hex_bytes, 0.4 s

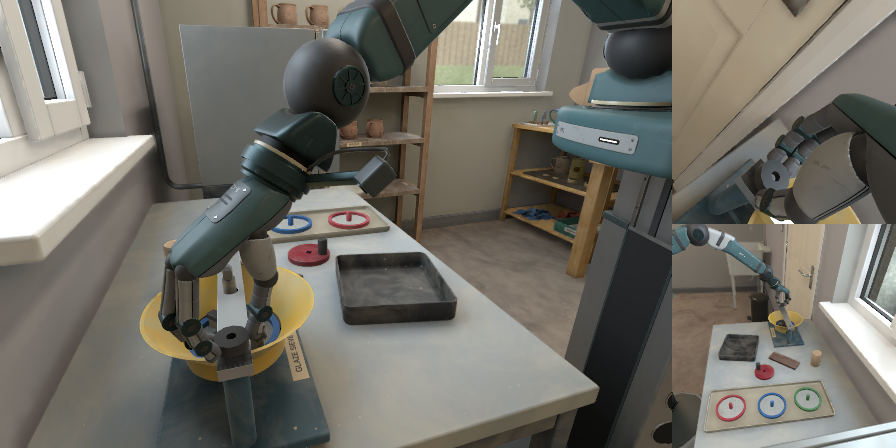R -96 211 271, 0 100 0, -85 0 -53, 23, tips 15 27 124, 24 66 126, 7 65 125. Camera 1198, 0 36 93, 100 1 0

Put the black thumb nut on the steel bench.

8048037C6800800800EC38068357ED7FF7ED7F98007E77F8
